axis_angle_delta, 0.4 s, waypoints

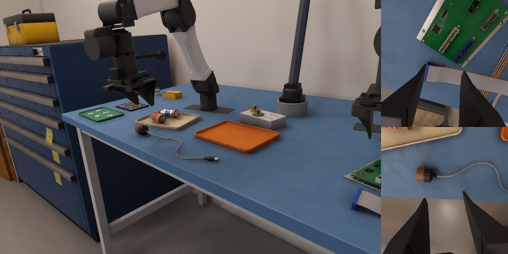R 398 -298 114, -6 2 -100, -6 100 2, 54. L 397 293 106, -1 0 -100, -1 100 0, 54. Camera 975 303 308, -75 -57 -33, -58 81 -7

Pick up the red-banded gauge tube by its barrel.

right position: -0.5 -1.4 -1.2; rotation: 0.05 -0.02 1.00 18.7
left position: 0.4 -10.5 0.1; rotation: -0.36 -0.20 -0.91 27.0
